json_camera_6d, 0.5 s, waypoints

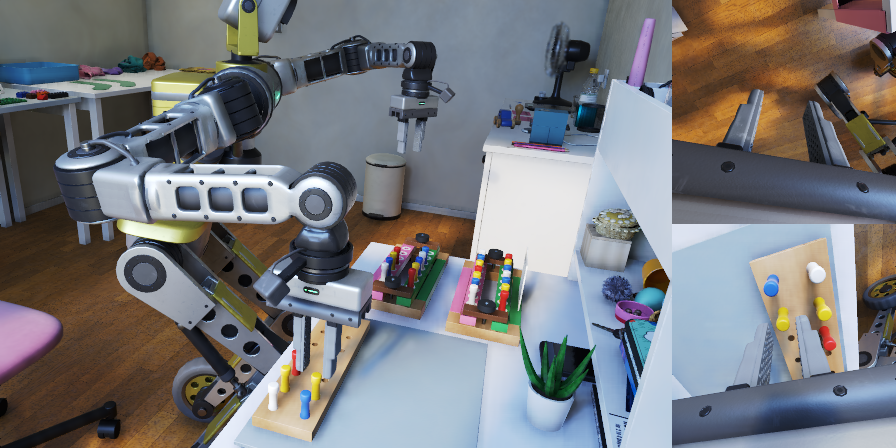R -23 164 638, -5 93 35, -93 -17 32, 23. L 175 -183 1277, -6 93 35, -81 16 -56, 39. Base. Camera 448, 5 -94 -35
{"right": {"position": [-0.023, 0.164, 0.638], "rotation": [-0.359, 0.311, -0.880, -0.932, -0.171, 0.320], "gripper": 0.023}, "left": {"position": [0.175, -0.183, 1.277], "rotation": [0.579, 0.317, -0.751, -0.813, 0.160, -0.559], "gripper": 0.039}, "base": [0.000, 0.000, 0.000]}

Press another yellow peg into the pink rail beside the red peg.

{"right": {"position": [-0.024, 0.190, 0.648], "rotation": [-0.359, 0.309, -0.881, -0.932, -0.171, 0.320], "gripper": 0.023}, "left": {"position": [0.175, -0.183, 1.277], "rotation": [0.579, 0.317, -0.751, -0.814, 0.160, -0.559], "gripper": 0.039}, "base": [0.000, 0.000, 0.000]}
